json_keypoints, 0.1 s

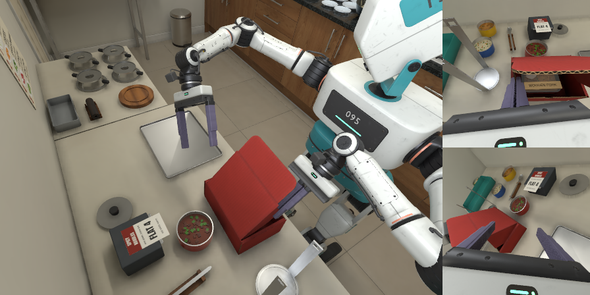R 556 -196 192, 22 70 -68, 42 -70 -58, 117. L 454 87 133, 67 1 -74, 8 -99 7, 2. Base. Camera 787 275 778, -37 -55 -75, -87 50 6
{"right": {"points": [530.6, -279.9, 274.3, 528.1, -148.5, 232.0, 584.9, -244.1, 152.5]}, "left": {"points": [374.0, 86.0, 222.2, 455.1, 75.6, 133.7, 453.3, 97.9, 132.2]}, "base": [0.0, 0.0, 0.000]}

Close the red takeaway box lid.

{"right": {"points": [539.1, -256.2, 262.3, 531.1, -123.6, 224.6, 590.8, -214.1, 141.4]}, "left": {"points": [375.8, 85.8, 220.6, 455.9, 75.3, 131.1, 454.0, 98.7, 129.6]}}
